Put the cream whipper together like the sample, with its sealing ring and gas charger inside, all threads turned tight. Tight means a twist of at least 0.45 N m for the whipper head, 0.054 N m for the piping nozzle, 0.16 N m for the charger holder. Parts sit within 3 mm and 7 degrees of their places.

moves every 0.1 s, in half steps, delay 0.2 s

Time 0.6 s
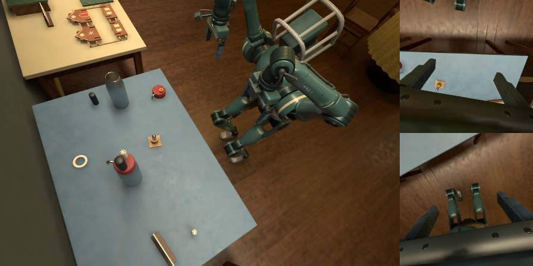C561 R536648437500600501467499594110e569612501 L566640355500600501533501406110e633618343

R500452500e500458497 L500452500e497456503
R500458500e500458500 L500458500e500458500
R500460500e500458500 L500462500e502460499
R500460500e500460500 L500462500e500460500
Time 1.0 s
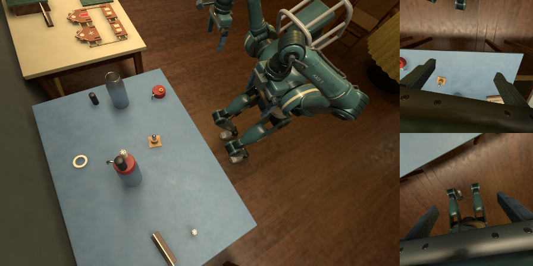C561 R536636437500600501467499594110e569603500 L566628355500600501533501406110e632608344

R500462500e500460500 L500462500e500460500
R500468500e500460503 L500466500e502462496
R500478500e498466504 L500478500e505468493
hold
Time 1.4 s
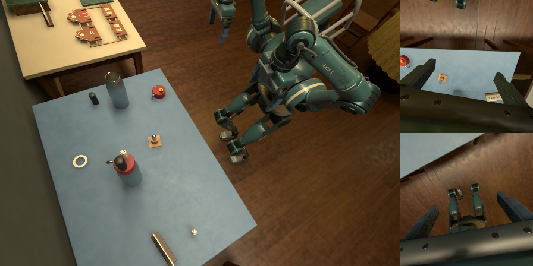C561 R536628437500600501467499594110e569594500 L566620355500600501533501406110e633599344

hold
hold
hold
hold
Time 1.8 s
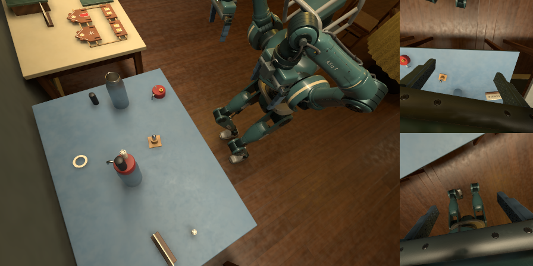C561 R536626437500600501467499594110e569589501 L566618355500600501533501406110e633595343

B501500501
R500500500 B504500507
B509500517
B515500527
B521500536
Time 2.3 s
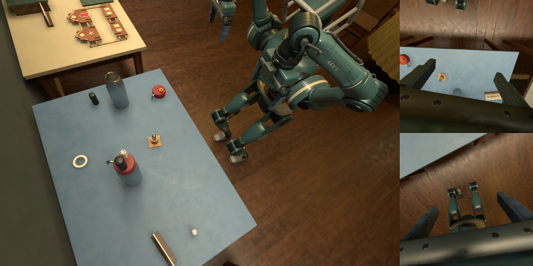C561 R535626435500600501465499594110e568590500 L566617354500600500534501406110e633595343

B526501544
B531501552
B535501559
B538502565
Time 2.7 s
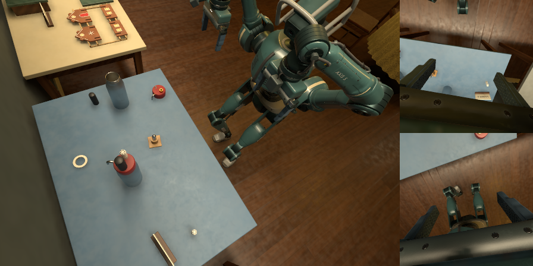C561 R529626422500600501457499590110e555590490 L568617344500600500543501410110e636595340

B541503571
B543503575
B544502577
B546503579
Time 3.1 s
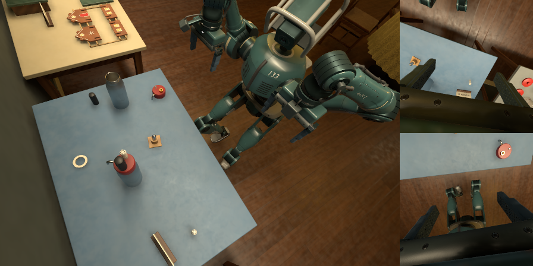C561 R520626390500600501437499578110e533590465 L576617323500600500563501422110e642595334

B546503581
B545503579
B545503577
B543502573
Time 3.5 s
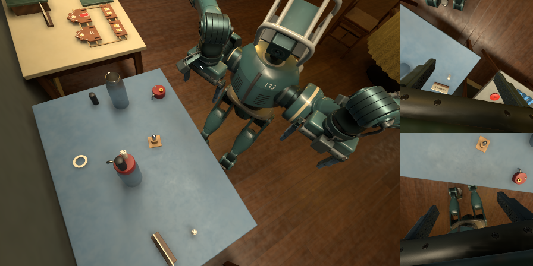C561 R519626354500600501420499560110e514590431 L589618303499600500580501439110e651595330

B540502570
B537502564
B533502558
B529501550
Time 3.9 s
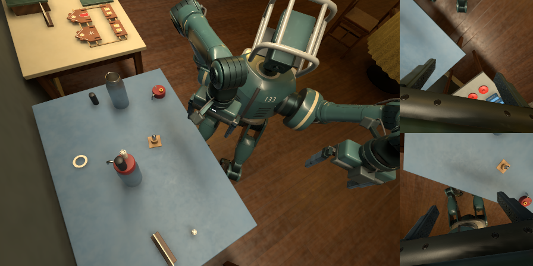C561 R526626322500600501409499541110e503590395 L605618288499600500591501458110e660595328

B524500542
B519500534
B514500525
B509500515
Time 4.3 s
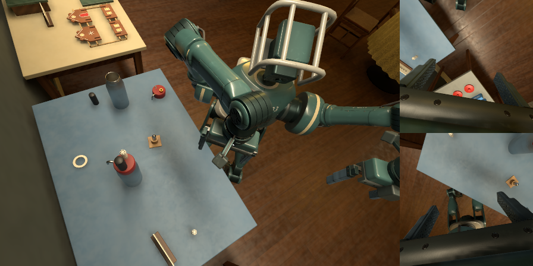C561 R534626303499600501404499528110e501590369 L618618280499600500596501472110e666595328

hold
hold
hold
hold
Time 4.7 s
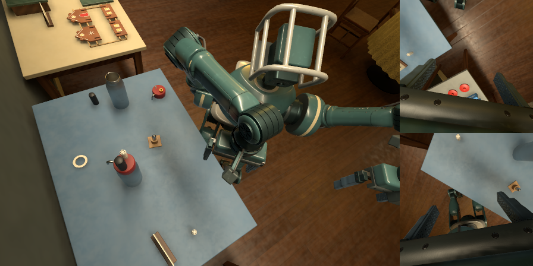C561 R537626298499600501403499524110e501590361 L621618278499600500597501476110e668595328

hold
R488496502e487506498
R473492505500504500500e472512498
R444494508500510500500e461512510
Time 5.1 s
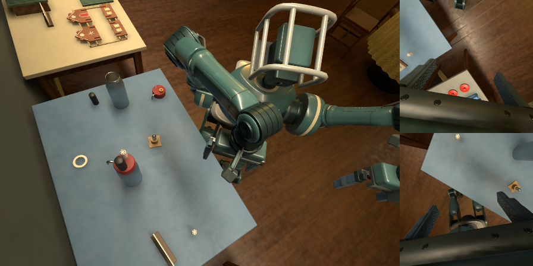C561 R536626298499600500403499524110e501590361 L621618278499600500597501476110e668595328

R417502510500514500494e451512523
R394508517500520500500e436520533
R379514521500528500489e424532534
R373520524500534500500e426536537
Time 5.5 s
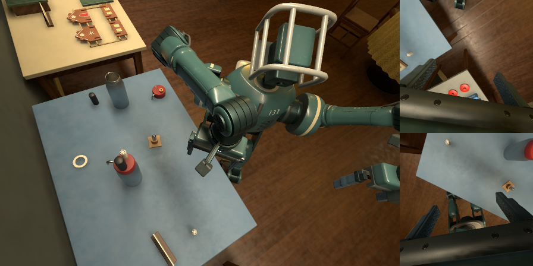C561 R522625300499600500405499532104e493592364 L621617278499600500597501476110e668595328

R373524524500536500490e435538537
R376526527500536500500
R376528527501538502490e439548531
R377532528501538502500
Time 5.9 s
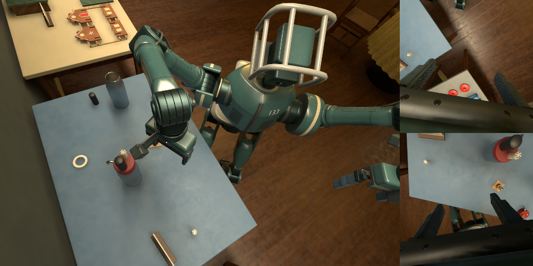C561 R495629305500600500417500555085e477600372 L621618278499600500597501476110e668595328

R379536527500536500491
R380540529500532500500
R381544530501528502490e461552525
R384548530501522502500e466550521
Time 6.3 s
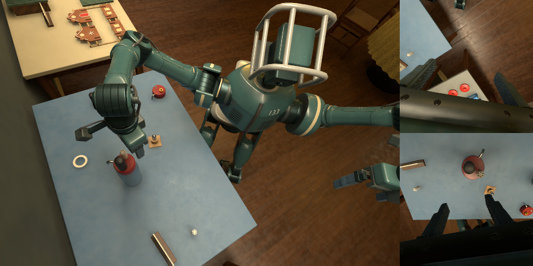C561 R471636310500600500433500574068e465610379 L621617278499600500597501476110e668595328

R386552529500514500490e473544521
R388558529498506501500e473550518
R390564531500502503491e475552514
R394570530e481544511
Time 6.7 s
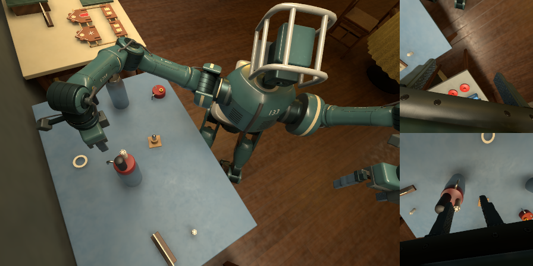C561 R442648317501600500447500585049e457621384 L621617278499600500597501476110e668595328

R398574529501500502490
R406582528
R414590526498498501496
R421600525e487548503
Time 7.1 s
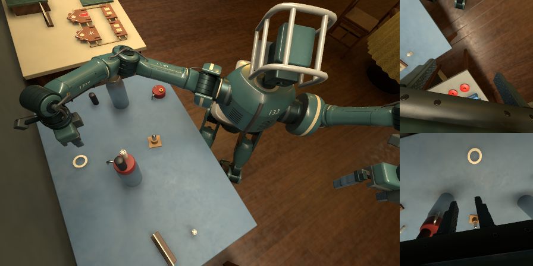C561 R419663324501600500447500585031e453631386 L621617278499600500597501476110e668595328

R432606521e488548495
R445614518501500502500e492548496
R458616515e492544494
R472608511
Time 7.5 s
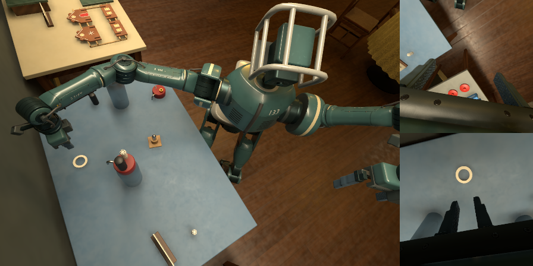C561 R404683328501600500447500585028e450641386 L621617278499600500597501476110e668595328

R484592506
R493564501
R497538500
R502516499
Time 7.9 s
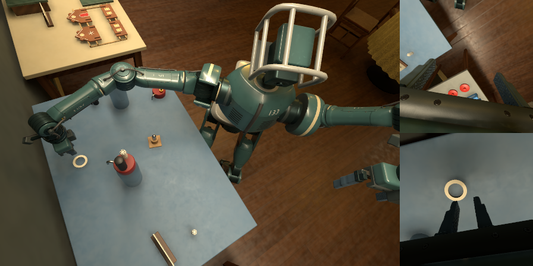C561 R397707330500600501447500585028e449649385 L621617278499600500597501476110e668595328

R502504499
hold
R500500500
R500502500
R500512497
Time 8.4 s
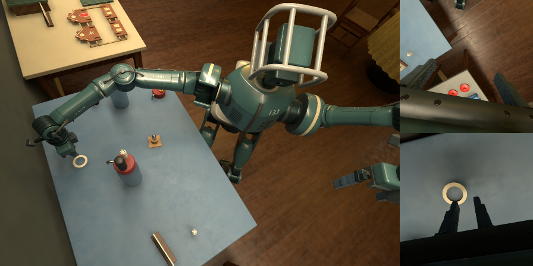C561 R397712330500600500447500585028e449650384 L621617278499600500597501476110e668595328

R498526494
R498544494
R499554496
R499544498
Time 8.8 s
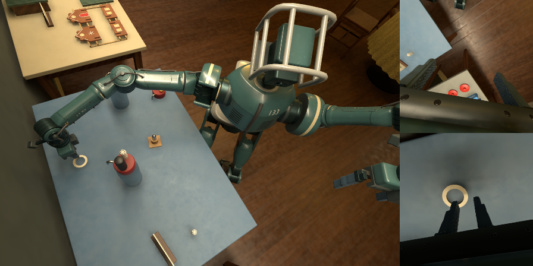C561 R397716330500600500447500585028e449651383 L621617278499600500597501476110e668595328

R499528498
R500514500
hold
hold
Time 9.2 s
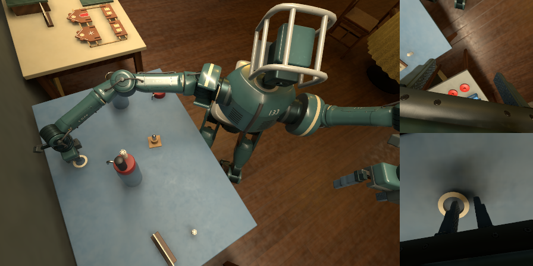C561 R397725329500600500447500585028e449654381 L621617278499600500597501476110e668595328

R500498500498500501481
hold
hold
hold
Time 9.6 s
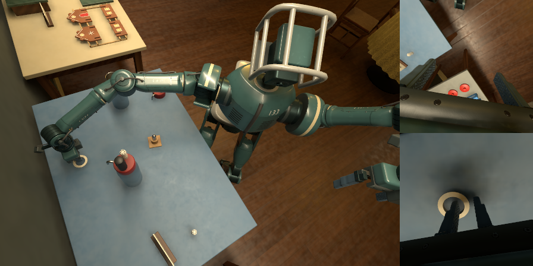C561 R397725329500600500447500585023e449654381 L621617278499600500597501476110e668595328

hold
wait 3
R499488498
R499470498
R500440500
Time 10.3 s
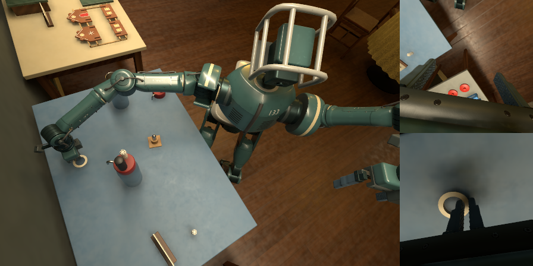C561 R397725329500600500447500585011e449654382 L621617278499600500597501476110e668595328

R500416500
R500406500
R500410500
R500432500
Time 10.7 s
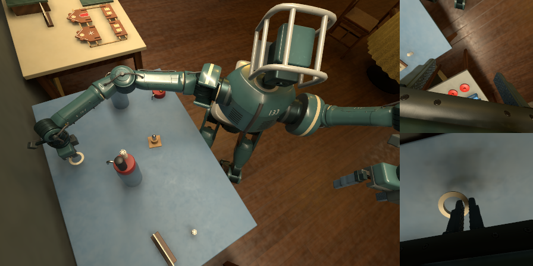C561 R397712329500600499446500584011e449651383 L621617278499600500597501476110e668595328

R500458500502500499500
R502482499
hold
hold
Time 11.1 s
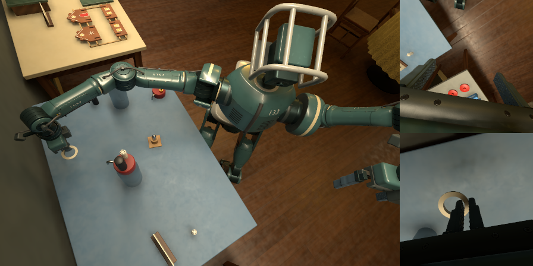C561 R397697329500600500447500585011e449647383 L621617278499600500597501476110e668595328

hold
hold
hold
R498500501
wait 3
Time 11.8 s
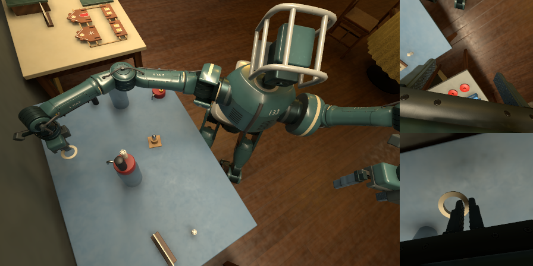C561 R397697329500600500447500585011e449647383 L621617278499600500597501476110e668595328

B499499497
B497498490
B495496479
R500502503 B493494467
B491491456
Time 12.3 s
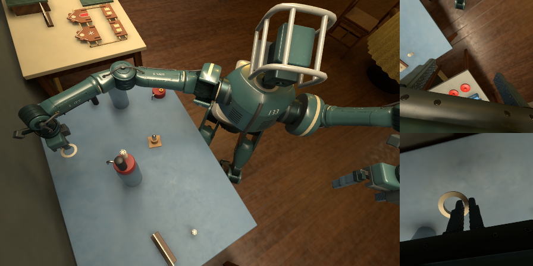C561 R396697332500600500448500585011e449646385 L620618278499600500597501474110e667595327

B488489447
B486488439
B485487433
B484486428
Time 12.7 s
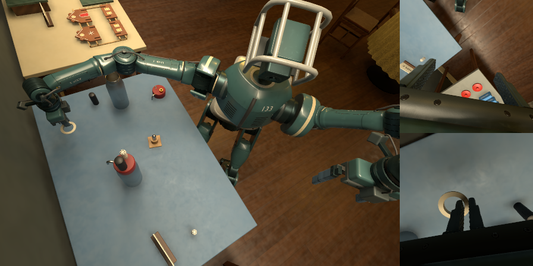C561 R388697361500600500459500591011e447647407 L603618279499600500593501462110e656595322

B483486424
B482485422
B482485423
B482485424
